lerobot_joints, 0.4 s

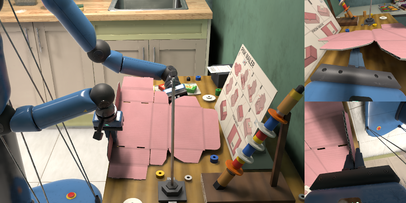R joints -11 -10 117 21 -102 -74, 365 -81 58, 0 36 -93, -100 -1 -1, 7. L joints 12 24 49 74 -82 58, 605 108 62, 25 -92 -31, -95 -17 -28, 0. Torso joints 627. Base. Camera 600 -1089 753, -8 88 -48, 100 8 -2
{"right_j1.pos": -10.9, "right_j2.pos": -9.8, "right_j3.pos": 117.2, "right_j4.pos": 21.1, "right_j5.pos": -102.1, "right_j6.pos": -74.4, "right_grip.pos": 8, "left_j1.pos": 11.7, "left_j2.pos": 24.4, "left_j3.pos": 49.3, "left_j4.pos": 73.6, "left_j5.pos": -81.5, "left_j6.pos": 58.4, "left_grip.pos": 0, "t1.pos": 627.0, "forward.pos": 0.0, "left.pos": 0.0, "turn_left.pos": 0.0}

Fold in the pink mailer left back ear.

{"right_j1.pos": -10.8, "right_j2.pos": -9.8, "right_j3.pos": 117.1, "right_j4.pos": 21.4, "right_j5.pos": -102.1, "right_j6.pos": -74.2, "right_grip.pos": 0, "left_j1.pos": 9.6, "left_j2.pos": 24.7, "left_j3.pos": 48.1, "left_j4.pos": 74.3, "left_j5.pos": -79.3, "left_j6.pos": 58.0, "left_grip.pos": 0, "t1.pos": 627.0, "forward.pos": 0.1, "left.pos": 0.1, "turn_left.pos": 0.0}
